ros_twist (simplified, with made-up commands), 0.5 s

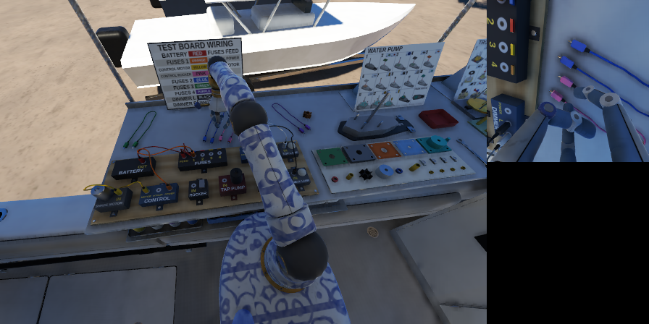R 627 159 68, -20 7 -98, 93 -30 -21, 28, tips 0 28 102, 16 9 146, -16 10 146. Base. Head -8 55. Camera 12 141 649, 57 -8 -82, -14 -99 0

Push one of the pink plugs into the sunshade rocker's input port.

twist: {linear: {x: -0.019, y: 0.009, z: -0.085}, angular: {x: 0.04, y: 0.15, z: 0.01}}
gripper: {position: 0.027}
thumb: {thumb_x: 0.000, thumb_y: 0.000, thumb_z: 0.000}
index: {index_x: 0.000, index_y: 0.000, index_z: 0.000}
middle: {middle_x: 0.000, middle_y: 0.000, middle_z: 0.000}
cmd_vel: {linear: {x: 0.000, y: 0.000}, angular: {z: 0.000}}
head: {pan: 0.00, tilt: 0.00}
